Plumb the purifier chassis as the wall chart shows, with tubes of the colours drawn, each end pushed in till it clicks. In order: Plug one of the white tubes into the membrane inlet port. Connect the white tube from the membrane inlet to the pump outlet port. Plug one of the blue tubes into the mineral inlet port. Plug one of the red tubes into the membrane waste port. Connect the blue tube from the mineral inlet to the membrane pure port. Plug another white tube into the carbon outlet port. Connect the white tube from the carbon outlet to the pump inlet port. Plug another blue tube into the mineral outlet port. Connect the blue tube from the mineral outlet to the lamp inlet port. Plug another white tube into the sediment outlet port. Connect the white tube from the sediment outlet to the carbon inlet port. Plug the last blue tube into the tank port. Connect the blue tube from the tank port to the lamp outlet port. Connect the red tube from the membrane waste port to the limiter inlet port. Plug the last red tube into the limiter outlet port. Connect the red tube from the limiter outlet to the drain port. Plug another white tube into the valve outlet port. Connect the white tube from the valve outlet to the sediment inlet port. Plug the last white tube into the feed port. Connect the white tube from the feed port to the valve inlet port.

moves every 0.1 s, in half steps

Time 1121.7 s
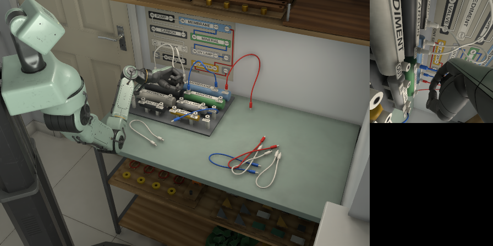C540 R487776639583541462544494590000t521549627i526565630m508553581r487550572e410777553

R511492499487488489500t503514492i502487492
R511498499485484488500t504516490i503485490m500500497r500501498
R511500499483484488500t503510494i503490494r500501497
R509504499485486488500t502505497i502495497m500500497r500501497
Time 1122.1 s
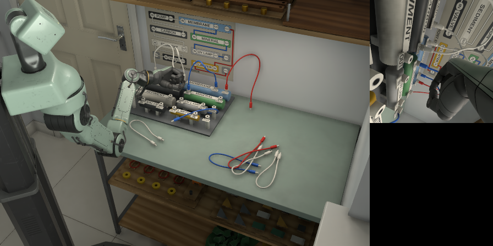C540 R489775640590530467534502594000t521552626i527563629m508553579r487550571e411779550

R506506500487488489500t501500499i499500500m500500497r500501497
R504510499490490492500t500497501i495504502m500500497r500501497
R504510501493492496500m500501499r500500499
R502506501m500500502r500499502
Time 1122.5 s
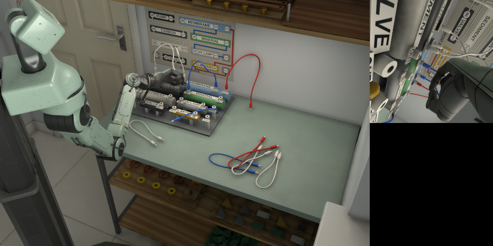C540 R491776640593522472527508596000t521549627i526566630m508553576r487551567e410781547

Rt501504498i501497498m500500505r500499504
Rt502513492i502488492m500499504r500499504
Rt504520487i504481487m500500501r500500501
Rt503517489i500484489m500501497r500501498
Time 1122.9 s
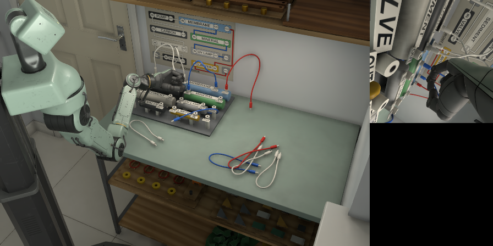C540 R491776640594522473526508596000t520552625i531562627m508553581r487550571e410781547

R501490498503500503500t503507494i497492493m500500499r499500500
R501478496506502508500t503490500i500509500m500499506r500498505
R504476495506504515500t502478504i499522503m500499509r500497508
R506480494508506520500t501478505i499522504m500500504r500499508
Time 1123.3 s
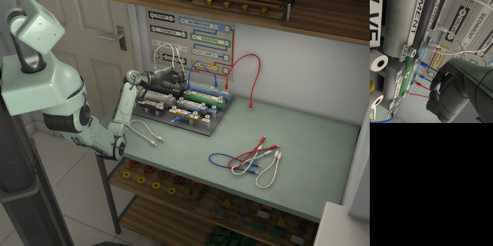C540 R491773639592529472527507596000t520543626i526572629m508552585r487548575e411780548

R509482492511508523500t501485502i498513502m500500505
R509486492514510526500t502495500i499503500
R511488493516510529500t502500500i499499500
R513490492515510530500t501501500
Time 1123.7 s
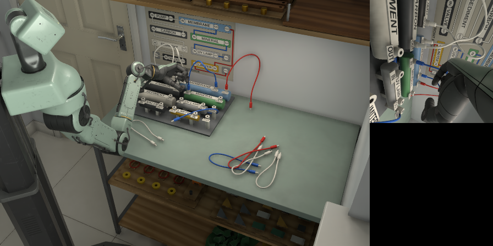C540 R493771638582548470533503595020t521529629i524584631m508552589r486549580e415777552

R513492492515510530500i500498500
R516494491515510530500t501501500
R516498491513508530500i500499500
R517498489515508530500t500501500
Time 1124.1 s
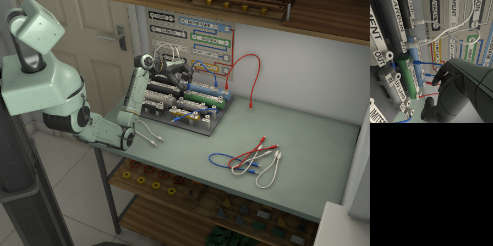C540 R495771636567569471539501592019t522530629i524582631m508552590r486549580e421773555

R517500489514508528500t500501500
R518502489512508525500t500501500i499499500
R519506488511508523500t500501500
R519508488509506518500
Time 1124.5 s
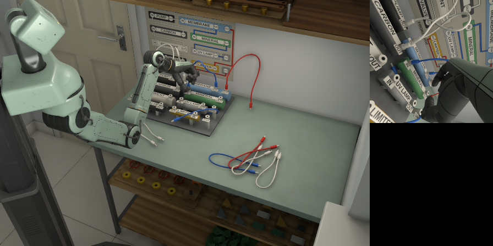C540 R498772633550583475544500590017t522531629i523582631m508552590r486549580e428771555

R519508488506504513500
R517508487504502508500
R510506491
R503502497
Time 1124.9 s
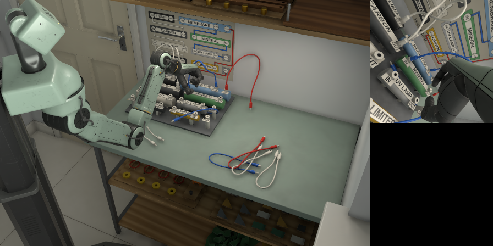C540 R501774631544587477546500589017t522531629i523581631m508552590r486549580e431771554

hold
hold
hold
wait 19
Ri500499500
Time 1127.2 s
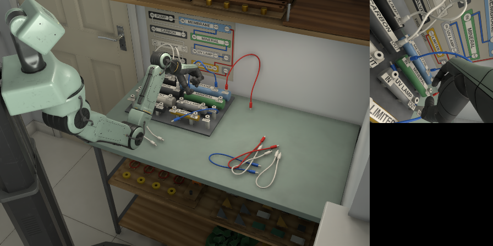C540 R501774631545587477546500589017t522531629i523581631m508552590r486549580e431771554

R499496496499496504500t500503500i501496500
R496492492499492508500t500504500i501495500
R496494488500486513500t500504500
R495500484499482516500t500500499i500499500
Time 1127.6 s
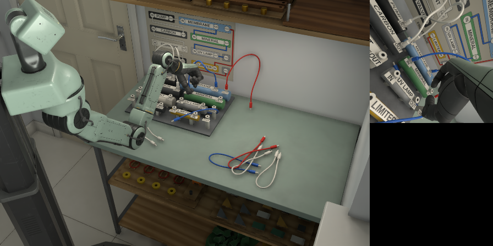C540 R500773630541589479540503592011t522535629i524577631m508552590r486549580e433770553

R494502479500476519500t500502498i500496498m500500499r500500498
R491506476500472523500t500499500i500499500m499500500r501500500
R489508471504472525500t500500501
R488508468507472523500t500503500i500497499m500500499r500500499
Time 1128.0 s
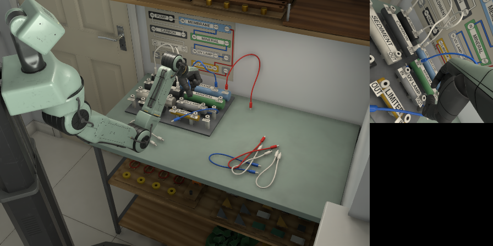C540 R498774625530594487520507598010t522535628i524575630m508552589r487549580e438771549

R488510468509472524500t500501500i500501500m500501500r499500500
R488512468511472523500t500501500m500500501
R486514468516472522500m500500501r500500501
R486514468518472523500
